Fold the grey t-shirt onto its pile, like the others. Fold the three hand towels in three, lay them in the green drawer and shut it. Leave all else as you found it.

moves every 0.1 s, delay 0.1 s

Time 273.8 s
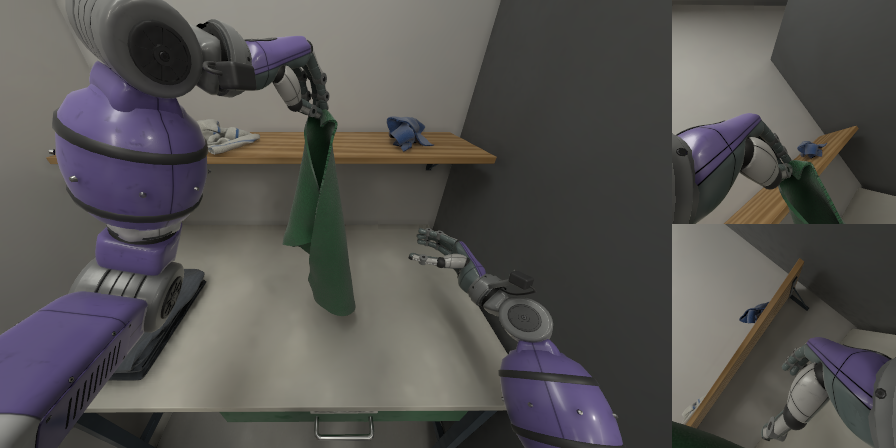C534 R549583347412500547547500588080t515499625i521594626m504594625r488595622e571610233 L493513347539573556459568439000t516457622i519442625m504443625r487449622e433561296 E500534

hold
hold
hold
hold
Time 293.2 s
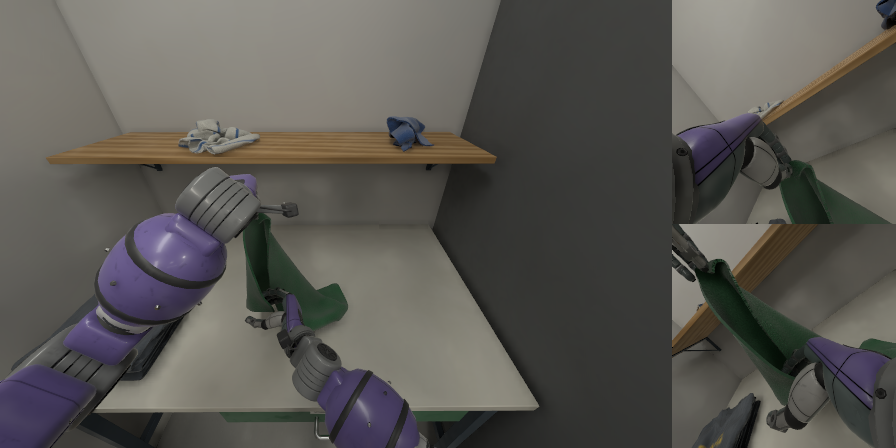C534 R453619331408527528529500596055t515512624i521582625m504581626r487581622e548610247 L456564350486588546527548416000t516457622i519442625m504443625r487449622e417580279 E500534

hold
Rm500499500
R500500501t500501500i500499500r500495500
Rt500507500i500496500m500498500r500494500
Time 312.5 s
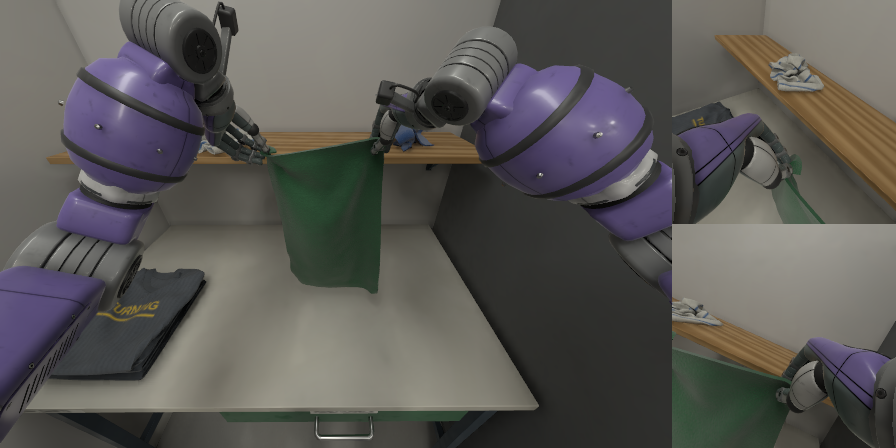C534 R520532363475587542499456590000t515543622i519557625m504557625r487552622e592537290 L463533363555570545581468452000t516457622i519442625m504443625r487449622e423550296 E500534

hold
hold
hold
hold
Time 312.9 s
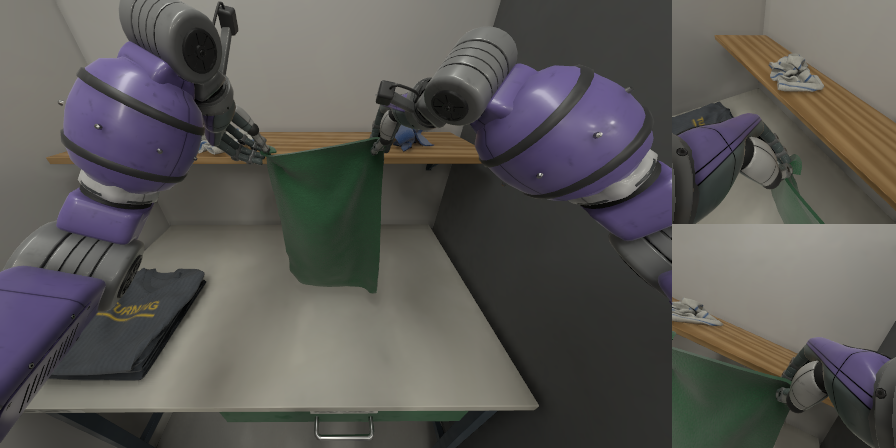C534 R520532363475587542499456590000t515543622i519557625m504557625r487552622e592537290 L463533363555570545581468452000t516457622i519442625m504443625r487449622e423550296 E500534

hold
hold
hold
hold
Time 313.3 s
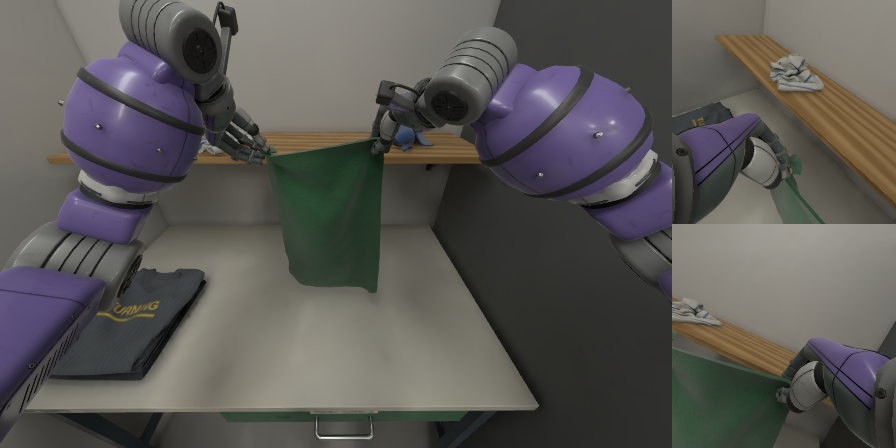C534 R520532363475587542499456590000t515543622i519557625m504557625r487552622e592537290 L463533363555570545581468452000t516457622i519442625m504443625r487449622e423550296 E500534

hold
hold
hold
hold
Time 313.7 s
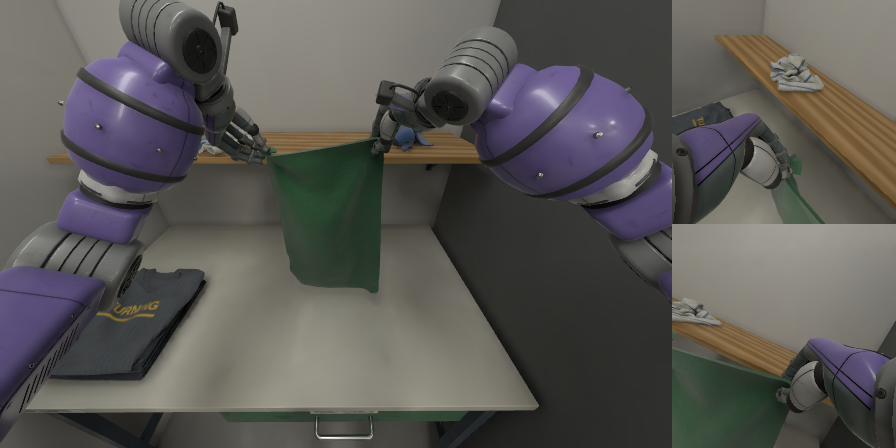C534 R520532363475587542499456590000t515543622i519557625m504557625r487552622e592537290 L463533363555570545581468452000t516457622i519442625m504443625r487449622e423550296 E500534

hold
hold
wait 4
R499500493502500499500 L499499493501499501500e488493496
R499500485503500499500 L499498486502498502500e480489493
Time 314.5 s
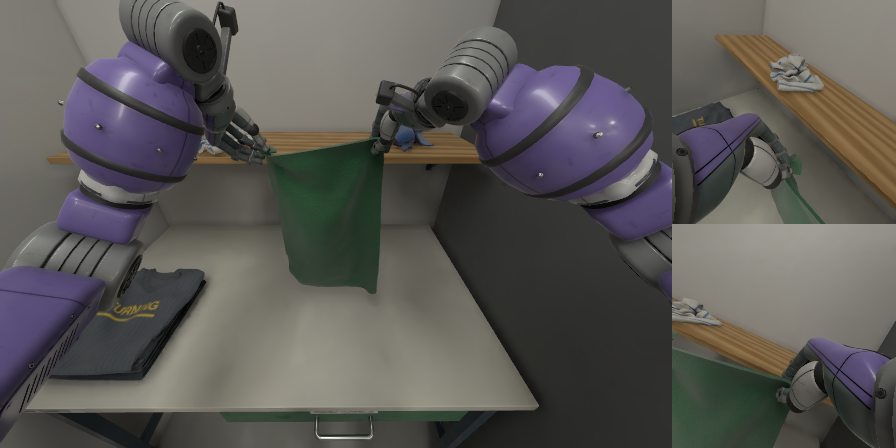C534 R520532363475587542499456590000t515543622i519557625m504557625r487552622e592537290 L463533363555570545581468452000t516457622i519442625m504443625r487449622e423550296 E500534

R499501481504499499500 L498497481502497502500e477486492
R499501481504499499500 L499497481501497501500e480486492
R499502481505499498500 L499498482501497501500e481485492
R499500482505499498500 L499497482501498502500e483485491
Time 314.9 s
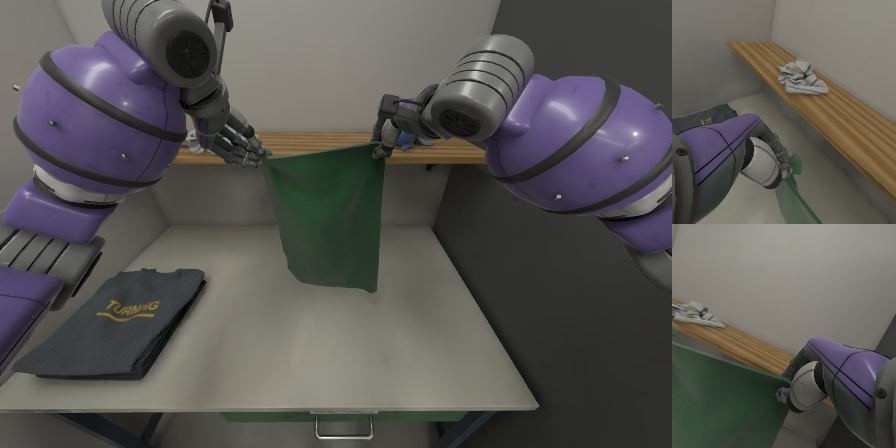C534 R520533356476585547498451587000t515543622i519557625m504557625r487552622e595538288 L462531356551570550584471454000t516457622i519442625m504443625r487449622e415545293 E500534

R499502482504499499500 L499498481501498502500e484485491
R499500482504499499500 L499496481502498502500e485483491
R498502481504499499500 L499498482501497502500e486483491
R499502482504499499500 L499498482501497502500e487483492
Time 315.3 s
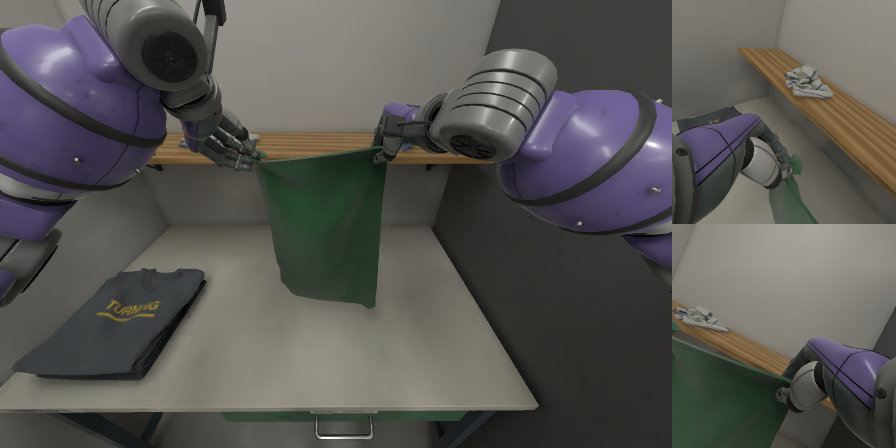C534 R519533349477582552496445584000t515543622i519557625m504557625r487552622e598539285 L462531348547570554587475457000t516456622i519442625m504443625r487449622e408538290 E500534

R499501482504499499500 L499497482501498501500e488482491
R499502482504500498500m501492496 L499498482501498501500e489483491
R499500481504500498500 L499496482502498502500e490481491
R499501481504499499500 L499498482502497502500e491481491
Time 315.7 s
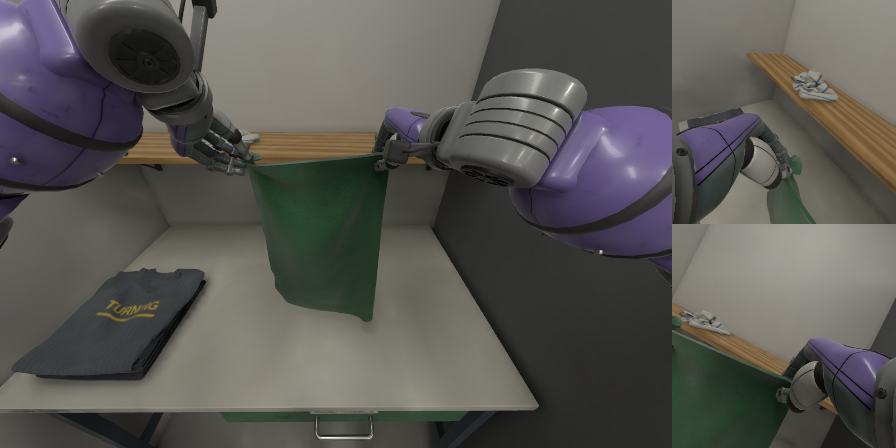C534 R519533341478579557494440580000t516543622i519557625m504557625r487552622e600540283 L461530341544570557589477460000t516456622i519442625m504443625r487449622e403531286 E500534

R499501482504499499500 L499498482501497502500e492481491
R499500483504499499500 L499497483501498502500e494482491
R499501489 L499499489e497488494
R499501496501500500500
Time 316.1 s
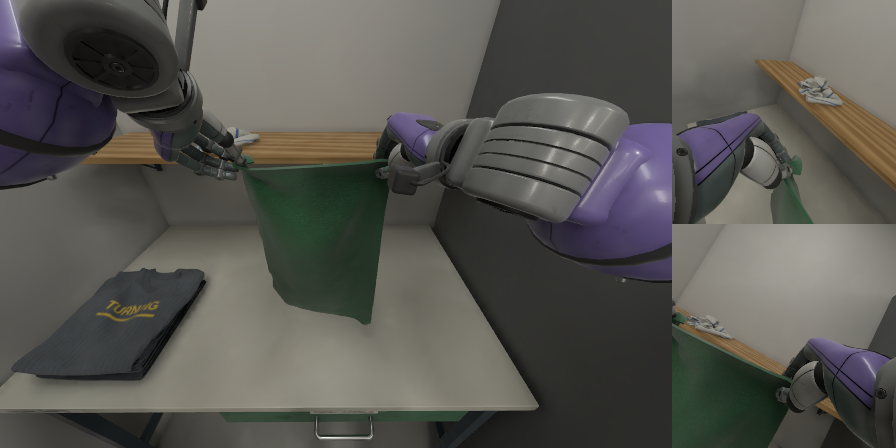C534 R518533334478576561492436576000t516543622i519557625m504557625r487552622e602540282 L461529334540569560591481462000t516456622i519442625m504443625r487449622e400524282 E500534

L500500500
hold
L500499500500499500500
hold
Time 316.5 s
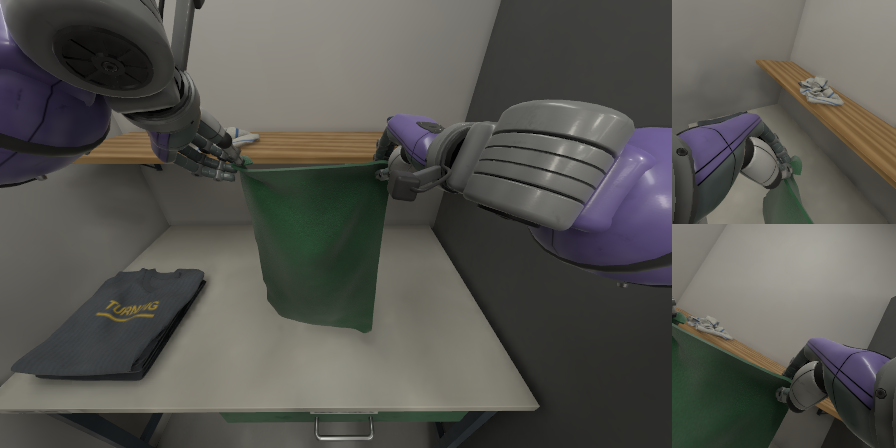C534 R518534333478576562492436576000t516543622i519557625m504557625r487552622e602540281 L461529333540570560591481462000t516456622i519442625m504443625r487449622e399523281 E500534

L500500500500500500500
R500503501 L500503501
R500511503499500499500e500508505 L500511503499500500500e499506504
R500518503498500499500e500516511 L500518503498500500500e497510509
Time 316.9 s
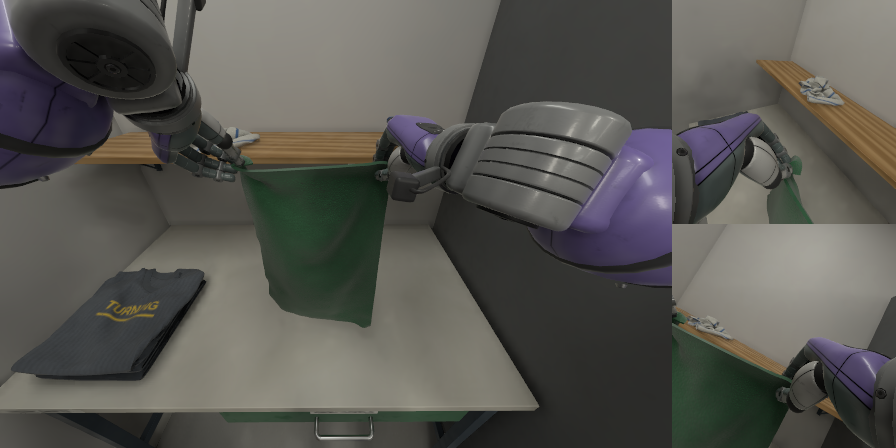C534 R518534334478576562492436576000t516543622i519557625m504557625r487552622e602541282 L461529334540570560591481463000t516456622i519442625m504443625r487449622e399523281 E500534

R500518502499500500500e499520515 L500518501499500500500e496510510
R500504498e499511511 L500504497502500500500e497502505
R500495495502500500500 L500495495e498496500
R500494496502500500500
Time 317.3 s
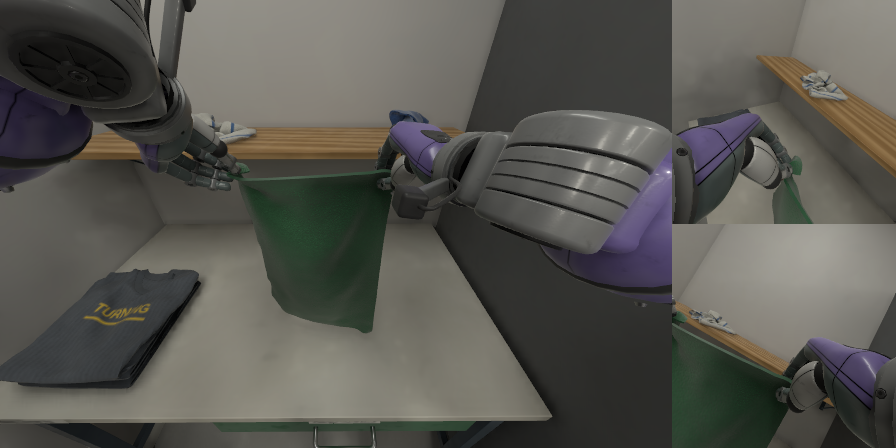C534 R518534328478576561492436577000t516543622i519557625m504557625r487552622e602542280 L461529328539570560591481463000t516456622i519442625m504443625r487449622e398521278 E500534

hold
hold
hold
hold
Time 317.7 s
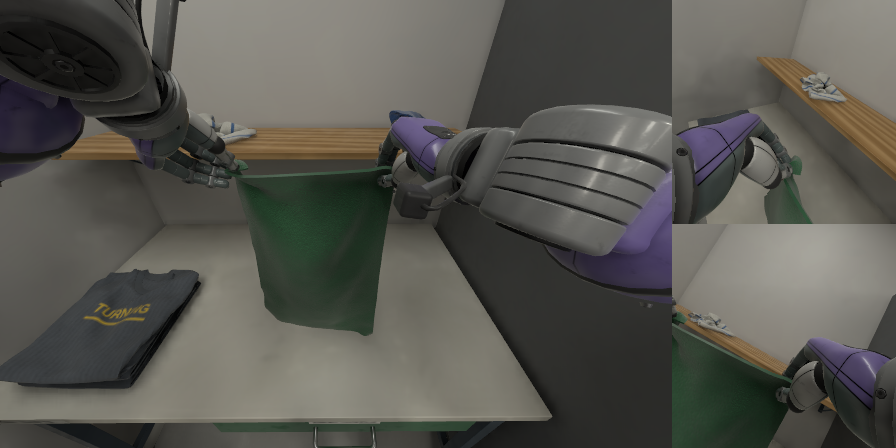C534 R518534327479576562492436576000t516543622i519557625m504557625r487552622e601541280 L461529327539570560591481463000t516456622i519442625m504443625r487449622e398520278 E500534

hold
hold
hold
hold
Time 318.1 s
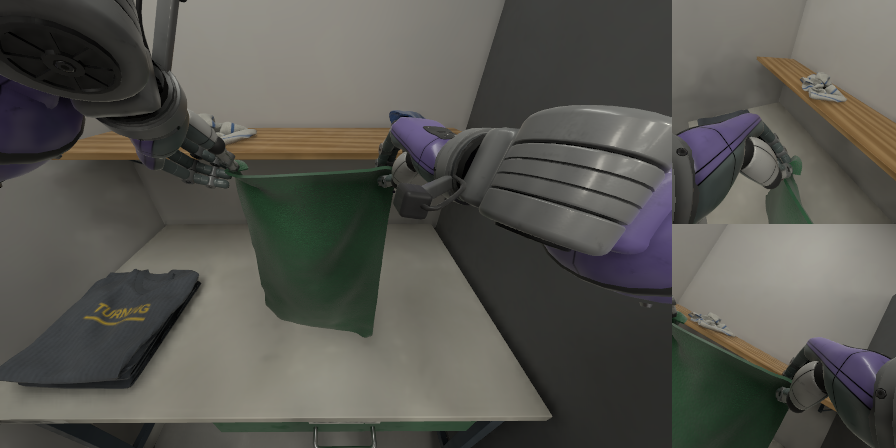C534 R518534327479576562492436576000t516543622i519557625m504557625r487552622e601541280 L461529327540570560591481463000t516456622i519442625m504443625r487449622e398520278 E500534

hold
hold
hold
hold
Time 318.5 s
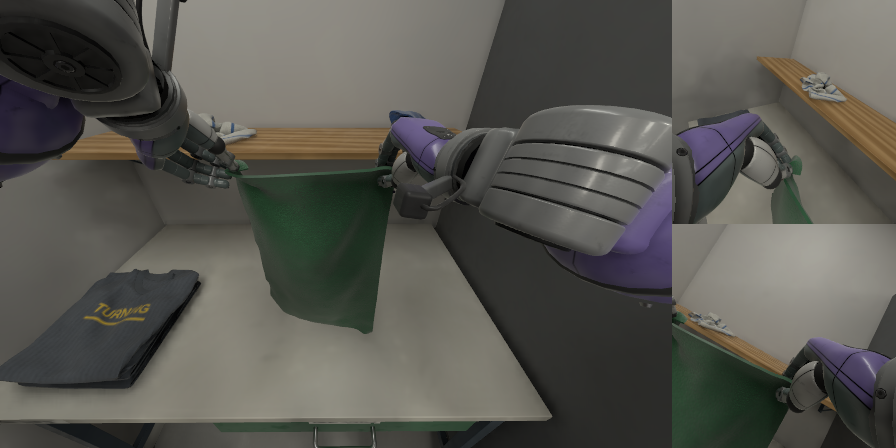C534 R518534327479576562492436576000t516543622i519557625m504557625r487552622e601541280 L461529327540570560591481463000t516456622i519442625m504443625r487449622e398520278 E500534

hold
hold
hold
hold
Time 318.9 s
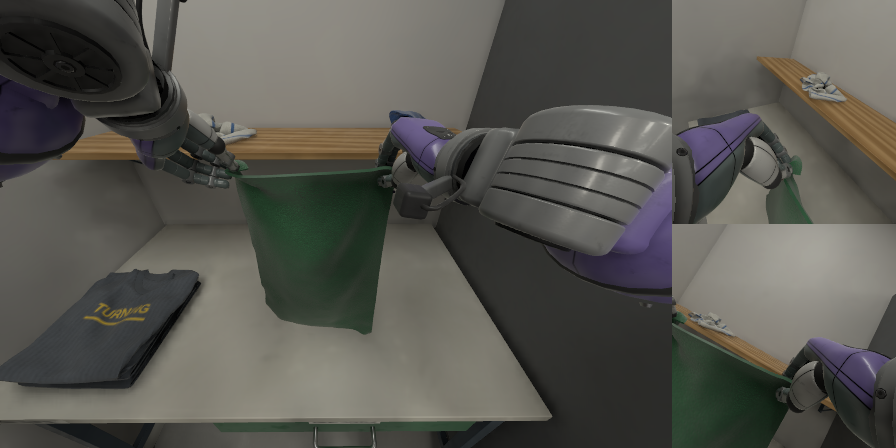C534 R518534327479576562492436576000t516543622i519557625m504557625r487552622e601541280 L461529327540570560591481463000t516456622i519442625m504443625r487449622e398520278 E500534

hold
hold
hold
hold
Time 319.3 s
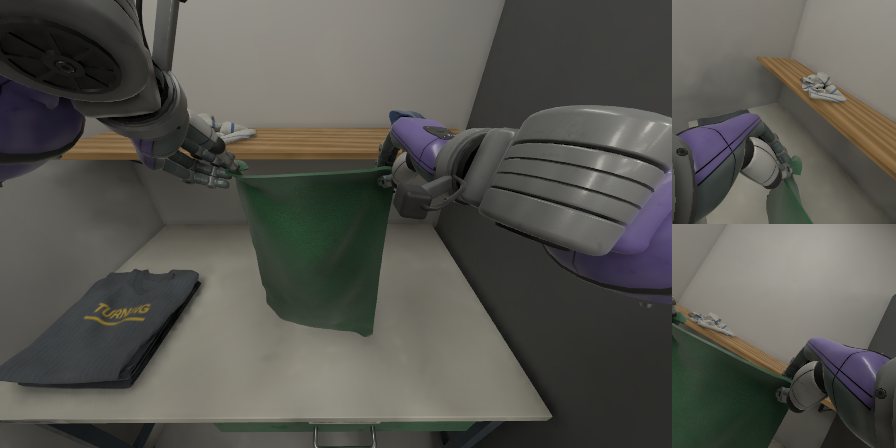C534 R518534327479576562492436576000t516543622i519557625m504557625r487552622e601541280 L461529327540570560591481463000t516456622i519442625m504443625r487449622e398520278 E500534

hold
hold
hold
hold
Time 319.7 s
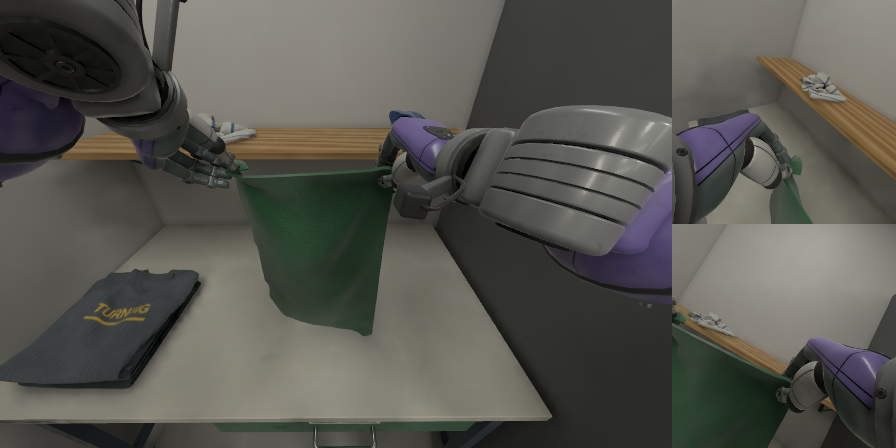C534 R518534327479576562492436576000t516543622i519557625m504557625r487552622e601541280 L461529327540570560591481463000t516456622i519442625m504443625r487449622e398520278 E500534

hold
hold
hold
hold
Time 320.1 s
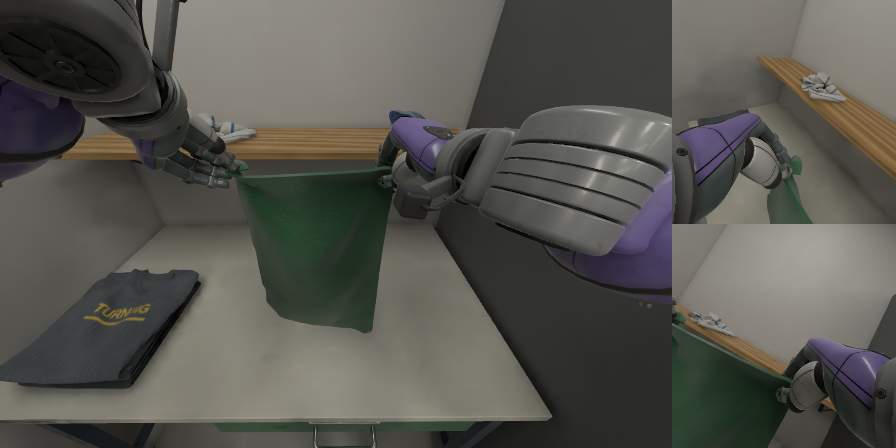C534 R518534327479576562492436576000t516543622i519557625m504557625r487552622e601541280 L461529327540570560591481463000t516456622i519442625m504443625r487449622e398520278 E500534

hold
hold
hold
hold
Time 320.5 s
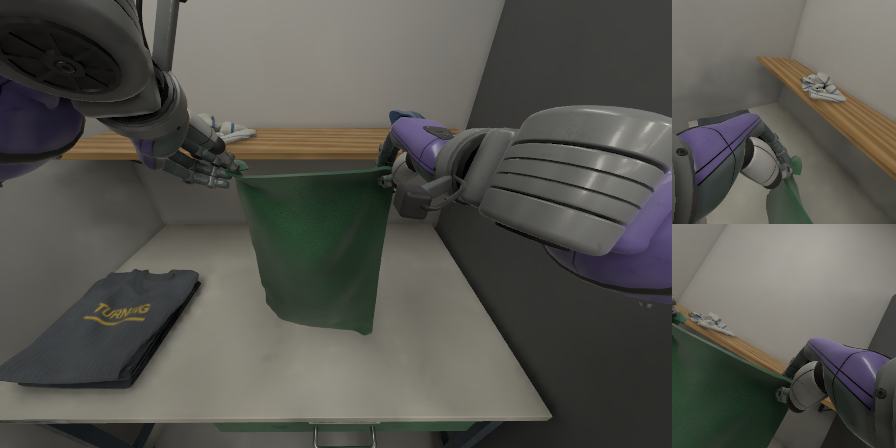C534 R518534327479576562492436576000t516543622i519557625m504557625r487552622e601541280 L461529327540570560591481463000t516456622i519442625m504443625r487449622e398520278 E500534

hold
hold
hold
hold
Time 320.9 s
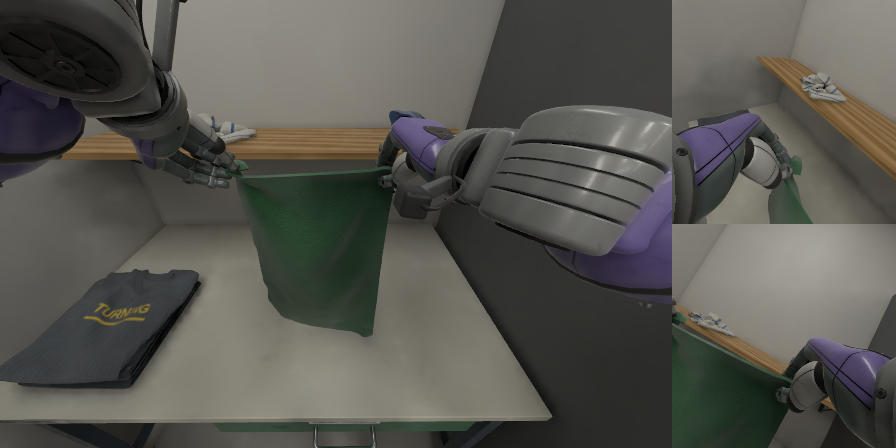C534 R518534327479576562492436576000t516543622i519557625m504557625r487552622e601541280 L461529327540570560591481463000t516456622i519442625m504443625r487449622e398520278 E500534

R500507503497499499500 L500507502e497499497
R500514506495498499500 L500514505e495498494
R501517508493498499500 L499518506e494498493
R501517508493498499500 L499518507e495498494
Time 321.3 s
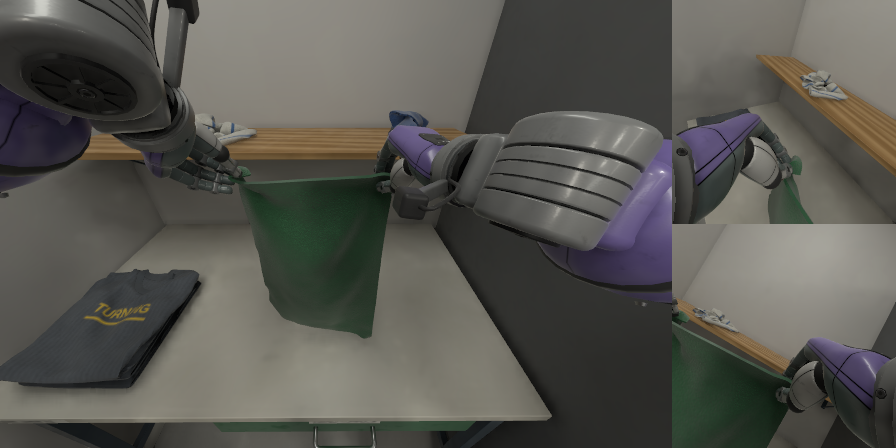C534 R518538329478579558490439579000t516543622i519557625m504557625r487552622e602543280 L461533329539570560591481462000t516456622i519442625m504443625r487449622e397520277 E500534

R500517508493497499500 L499518507e497503498
R500516508493497500500 L500516507e498506500
R500516509495499500500 L500517508e499508501
R500516509497500500500 L500517509
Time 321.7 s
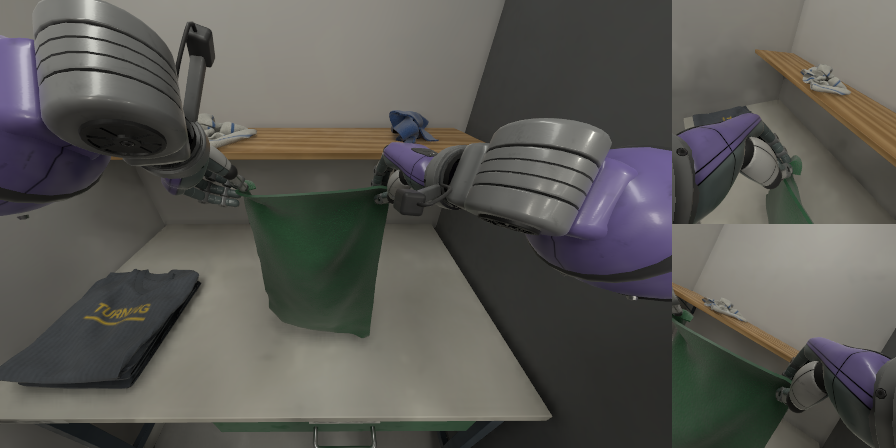C534 R518545332477584549487448584000t516543622i519557625m504557625r487552622e603545278 L461540332540570560591481463000t516456622i519442625m504443625r487449622e396521276 E500534

R500516510498500499500 L499517509
R500515510498500499500 L499516509
R500516511498500500500 L500516510
R500517511498500500500 L500516512500501501500
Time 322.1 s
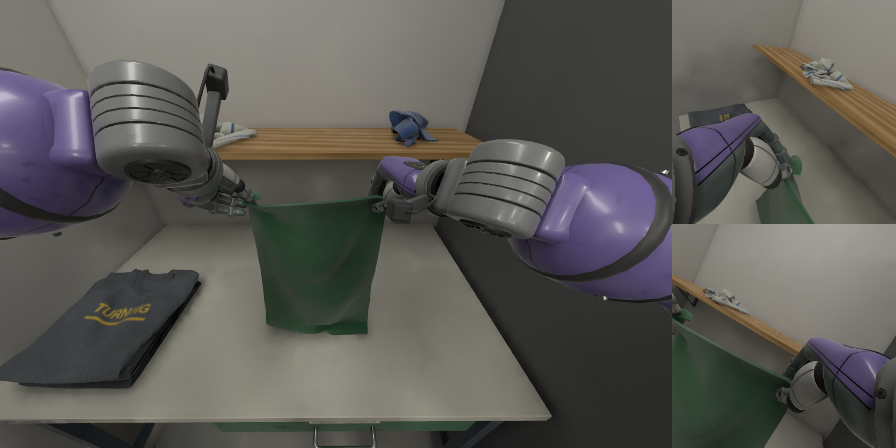C534 R519551336478586546487451586000t516543622i519557625m504557625r487552622e603547278 L460547336540570560591481463000t516456622i519442625m504443625r487449622e396524276 E500534

R500517514 L500517514500504503500
R500517516501501500500 L500517516501507505500
R500518518 L499518519501509507500
R500519520502502500500 L499518521501510508500
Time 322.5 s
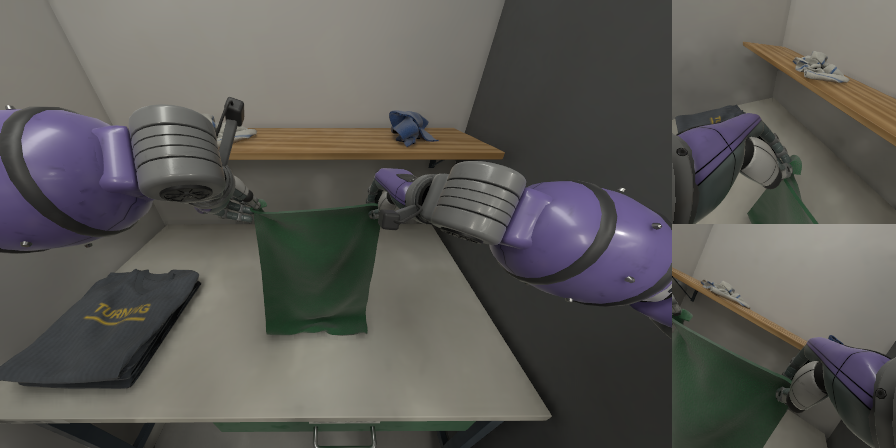C534 R518558342478586546487451586000t516543622i519557625m504557625r487552622e602551278 L461554342540572557589485456000t516456622i519442625m504443625r487449622e396528277 E500534

R500518522502502501500 L499518522501510507500
R500519523502502501500e494509502 L500518524501510507500
R500518523502502500500e494508503 L499518524501510507500
R500518523502502500500e493509503 L500517524501510507500
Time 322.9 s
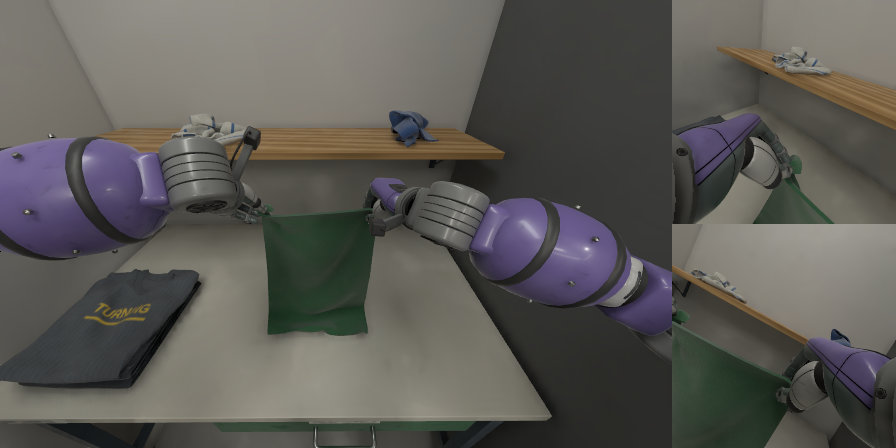C534 R518566351479585548490449586000t516543622i519557625m504557625r487552622e600556279 L460561351540575552583495444000t516456622i519442625m504444625r487449622e396532278 E500534

R500518522502501500500e493510503 L500517523501506505500
R500517522e493509502 L500516522
R500518522502500501500e493509502 L500517522
R500516522503500501500 L500516522
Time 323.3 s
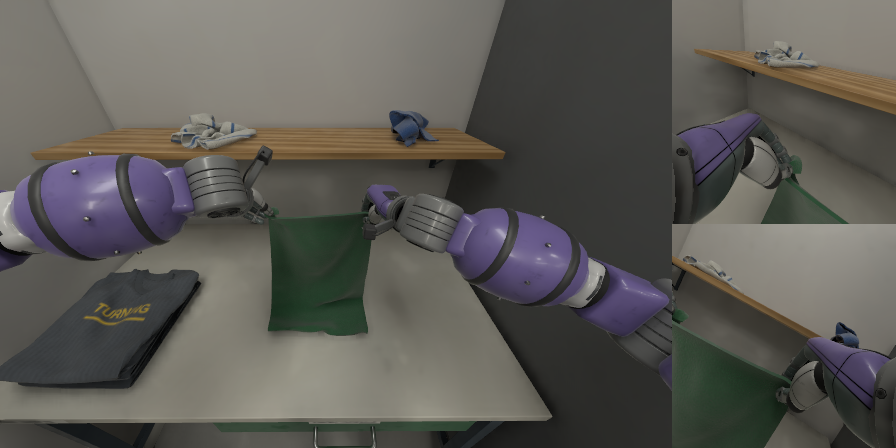C534 R518573360480584550490448585000t516543622i519557625m504557625r487552622e597559280 L460568360539577550579500438000t516457622i519442625m504444625r487449622e398535280 E500534

R500517522 L500518522
R500517522502500500500 L499516523
R500516523502500500500 L499516523
R501515521502500500500 L500514521
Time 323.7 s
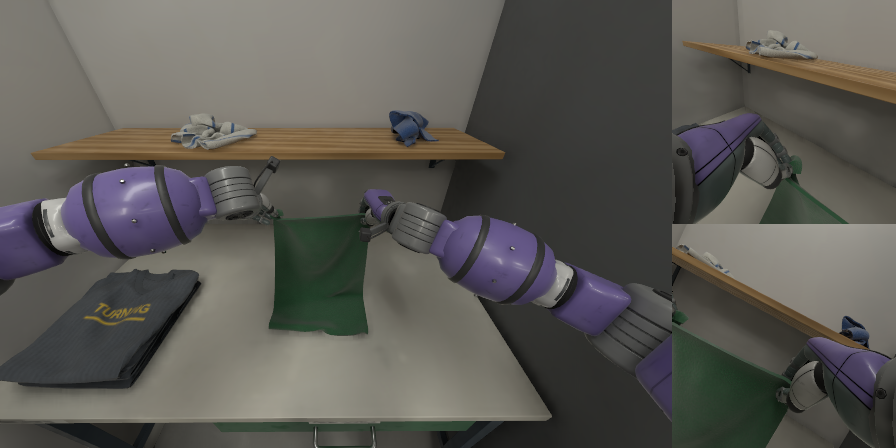C534 R518580370479583552491445583000t516543622i519557625m504557625r487552622e593563281 L460575370539577550579500438000t516456622i519442625m504444625r487449622e402538283 E500534

R500510514 L500510514
hold
hold
hold
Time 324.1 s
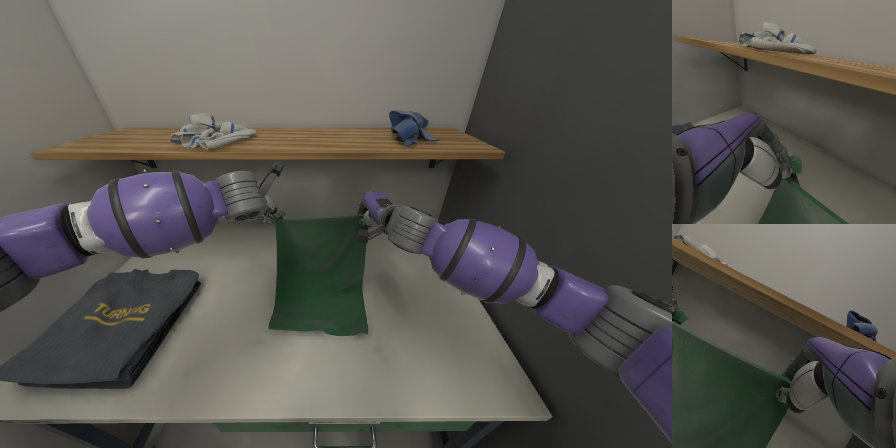C534 R518583375479582553491444582000t516543622i519557625m504557625r487552622e590565282 L460579374539577550579500438000t516456622i519442625m504444625r487449622e404540285 E500534

hold
hold
R501499500
R501499500
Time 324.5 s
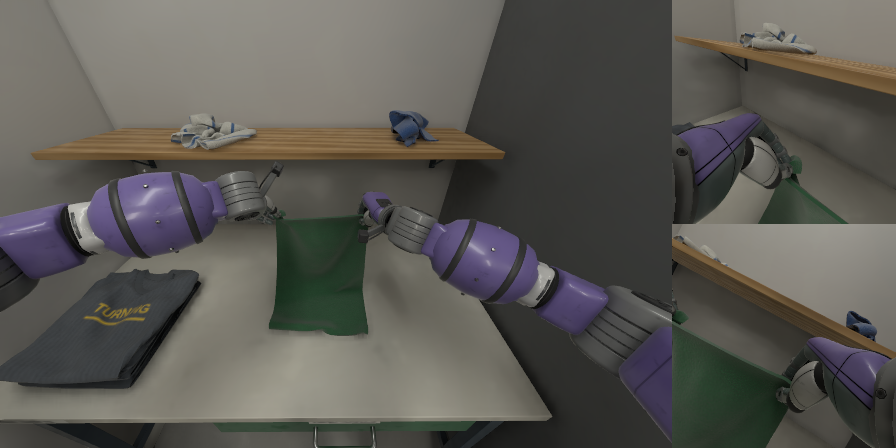C534 R518583374479582553491444582000t516543622i519557625m504557625r487552622e590565282 L460579374539577550579500438000t516456622i519442625m504444625r487449622e404540285 E500534

hold
hold
hold
hold
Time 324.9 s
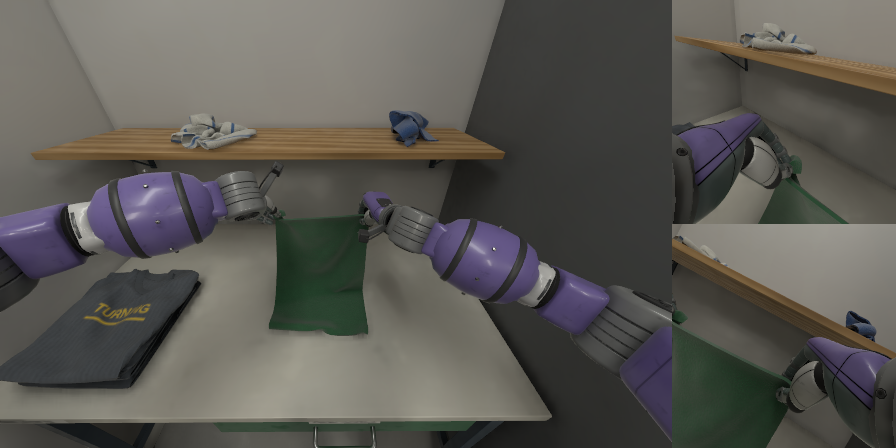C534 R518583375479582554491444582000t516543622i519557625m504557625r487552622e590565282 L460579374539577550579500438000t516457622i519442625m504444625r487449622e404540285 E500534

R500503500e498508499 L500504500500501500500e500509500
R499514500499500500500e491535496 L501514500499501500500e501542501
R499527500498500500500e484562494 L501526500498500500500e505575502
R500532500e479574493 L500531500e510591502
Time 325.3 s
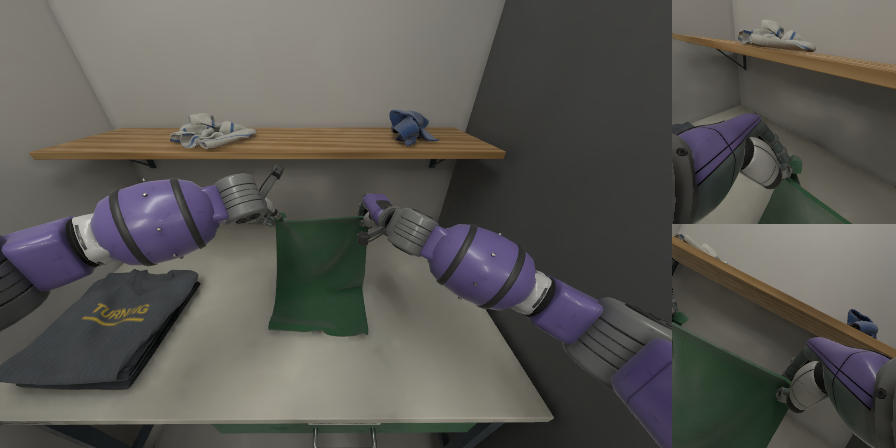C534 R518585373479583552491445583000t516543622i519557625m504557625r487552622e589568280 L461581373540578549578499438000t516456622i519442625m504444625r487449622e404544284 E500534

R501520501e478566494 L500520501e516585501
R501510500502501500500e476557497 L500510500502500500500e523576501
R500501500503501500500e475542496 L500500500503500500500e529562499
R500495500e481522496 L499494500e525537498
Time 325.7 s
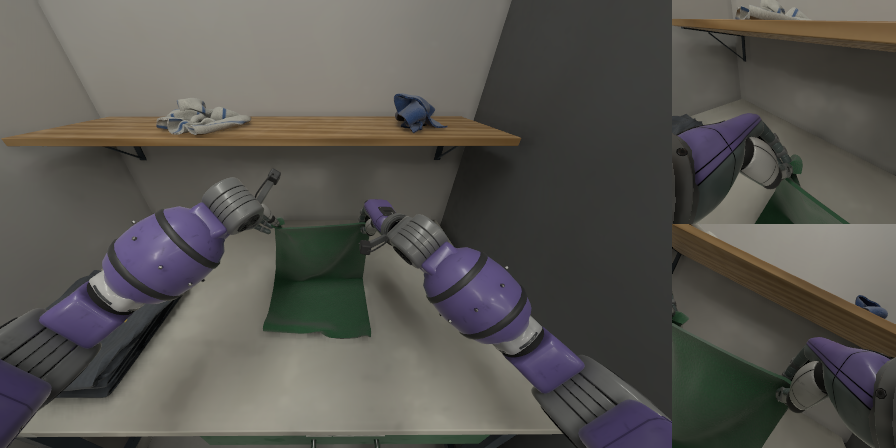C534 R518583366479583552491445583000t516543622i519557625m504557625r487552622e580585270 L460579365540578549578499438000t516457622i519442625m504444625r487449622e411568277 E500534

Re490506497 Le514514498
hold
R500503500
hold
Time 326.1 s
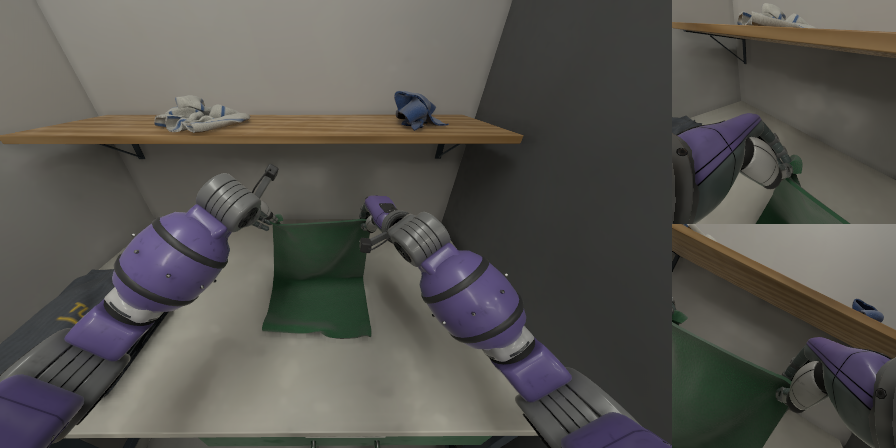C534 R518581366480582554491444582000t516543622i519557625m504557625r487552622e575590269 L460577365540577550578500438000t517457622i519442625m504444625r487449622e417578276 E500534

hold
hold
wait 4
R500506513 L499506512
R499511525 L499511524
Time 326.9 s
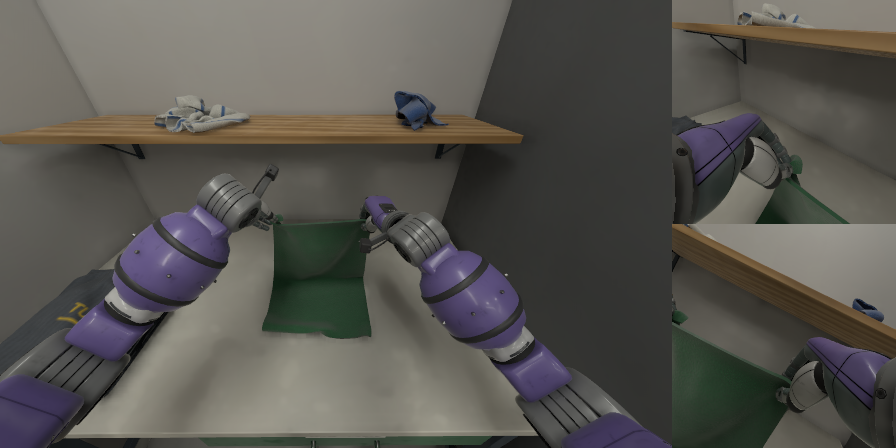C534 R518581366480582554491444582000t516543622i519557625m504557625r487552622e575590269 L460577365540577550578500438000t517457622i519442625m504444625r487449622e417578276 E500534

R499516531 L499515529
R499516529 L499516527
R499516525 L499515524
R499515523 L500516523
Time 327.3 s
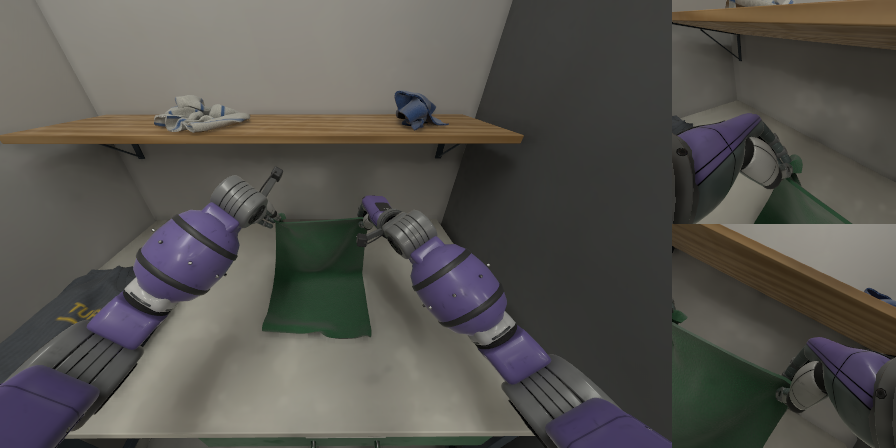C534 R518587376480582554491444582000t516543622i519557625m504557625r487552622e571588273 L460582375540577550578500438000t517457622i519442625m504444625r487449622e421577279 E500534

R500517521 L500517521500499500500
R500518519 L499518519
R499519517501500500500 L499518516e507498504
R499519515502500500500 L499518514e506498503
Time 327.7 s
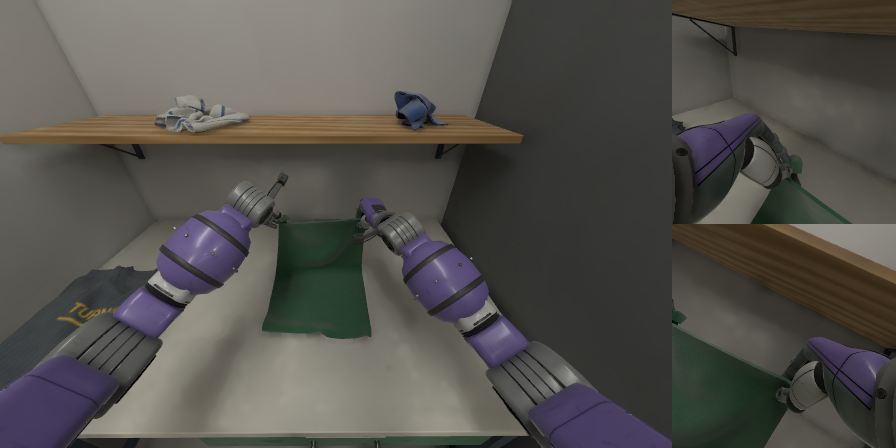C534 R518594385479582554491444582000t516543622i519557625m504557625r487552622e567587276 L460589384539577550579500438000t517457622i519442625m504444625r487449622e426577281 E500534

R499519514503501499500 L500520514e507500503
R500520513503501499500 L500521513
R499521510503501499500 L499521510
R500520506503501499500 L499519506501500500500
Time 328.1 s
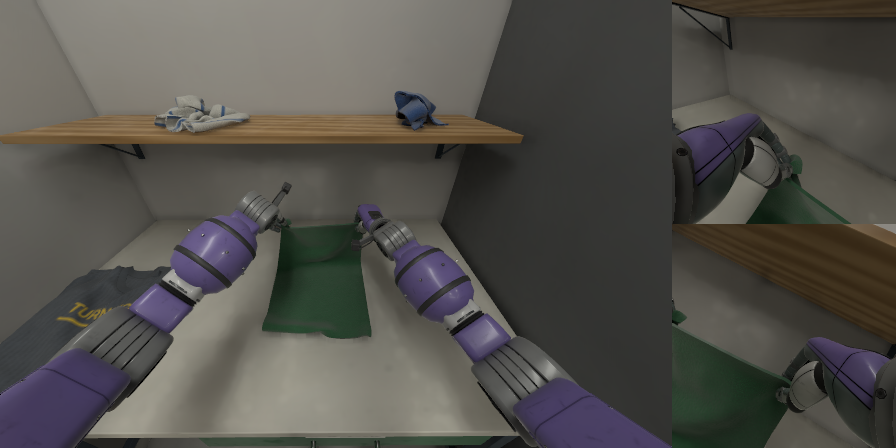C534 R517602391481580556491442581000t516543622i519557625m504557625r487552622e562587278 L460597390539577550579499438000t517457622i519442625m504444625r487449622e429576283 E500534

R499523501502501499500 L500523501
R500523498502501500500 L500524497
R500523494503501500500 L499525493
R500523492 L499525491
